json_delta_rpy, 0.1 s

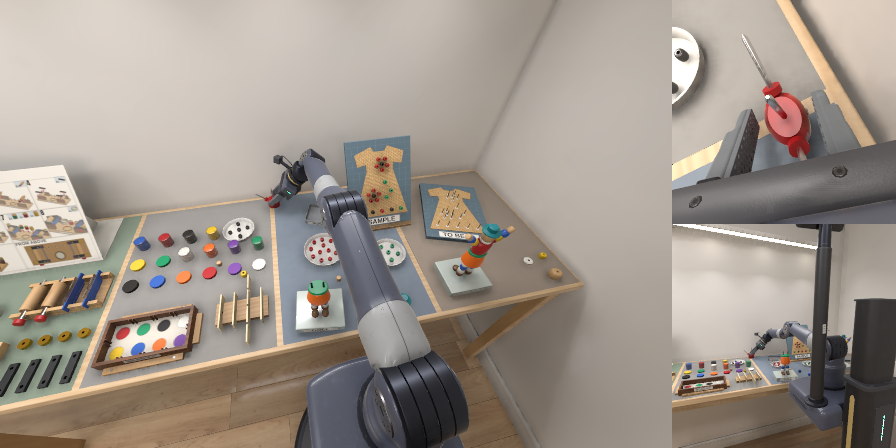R 783 217 42, 15 69 -71, 98 -21 0, 48. Base. Camera 20 137 700, 66 -14 -74, -21 -98 0

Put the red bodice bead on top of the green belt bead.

{"arm": {"position": {"x": 0.1, "y": -0.7, "z": -2.0}}}
